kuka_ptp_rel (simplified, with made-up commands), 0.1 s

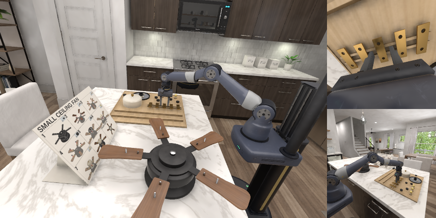R joints 28 70 32 0 79 -119, 636 -311 37, 0 1 -100, 100 1 0, 46. Torso joints 560. Base. Camera 639 844 614, 0 -88 -47, -100 -4 7

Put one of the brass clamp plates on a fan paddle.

PTP_REL {A1 0.03, A2 0.22, A3 -0.05, A4 0.00, A5 -0.17, A6 -0.03}
